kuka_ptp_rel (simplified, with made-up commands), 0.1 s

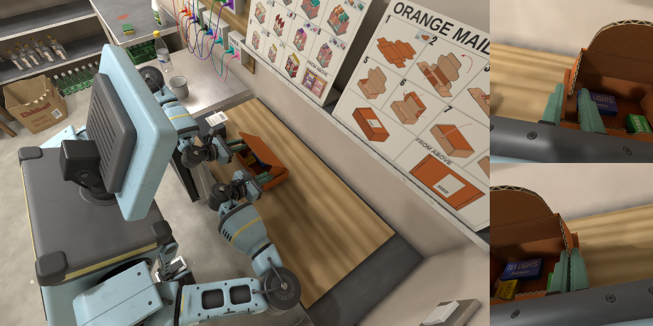R joints 107 31 -88 126 5 -94 87, 572 -91 976, 96 0 -29, 1 -100 3, 2. L joints 136 26 -118 126 17 -87 113, 572 91 976, 96 -3 -29, -4 -100 -4, 21. Torso joints 364. Base. Camera 262 -414 1713, 30 47 -83, 83 -55 -1

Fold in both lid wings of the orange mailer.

R: PTP_REL {A1 0.15, A2 -0.02, A3 -0.01, A4 0.09, A5 -0.21, A6 -0.03, A7 -0.04}
R: GRIP(0.1)
L: PTP_REL {A1 0.53, A2 -0.35, A3 2.75, A4 2.39, A5 4.20, A6 -3.70, A7 2.52}
L: GRIP(27.4)
SET_torso({t1 -1.7})
